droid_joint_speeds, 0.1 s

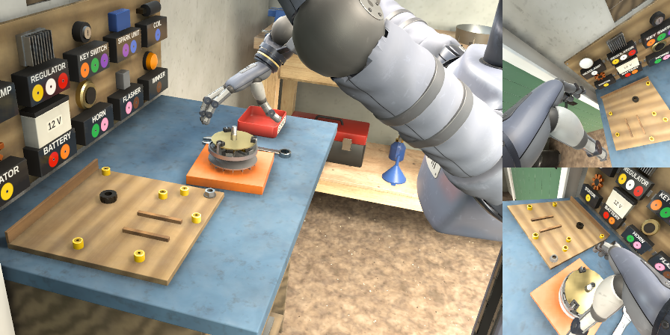R joints 115 59 -111 119 88 -47 43, 499 -152 129, -8 23 -97, 91 41 2, 96, tips 15 -34 109, 21 127 110, 4 127 111, -12 128 107, -30 123 86. L joints 125 20 -75 66 -100 104 -132, 579 119 443, 0 0 -100, -100 -9 0, 96, tips 15 12 123, 21 -106 124, 4 -106 125, -13 -107 122, -28 -104 102. Torso joints 604. Base. Camera 331 877 570, 12 -88 -46, -98 -17 6

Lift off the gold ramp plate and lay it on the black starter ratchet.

[-0.19, 0.04, -0.06, 0.04, -0.21, 0.16, 0.00, 0.00, 0.000, 0.004, 0.009, 0.000, -0.011, 0.011, 0.000, -0.014, 0.009, 0.000, 0.000, 0.000, 0.000, 0.000, 0.000, 0.00, 0.01, 0.00, 0.01, 0.00, 0.00, 0.00, 0.00, 0.000, 0.000, 0.000, 0.000, 0.000, 0.000, 0.000, 0.000, 0.000, 0.000, 0.000, 0.000, 0.000, 0.000, 0.000, 0.000, 0.000, 0.000, 0.00]
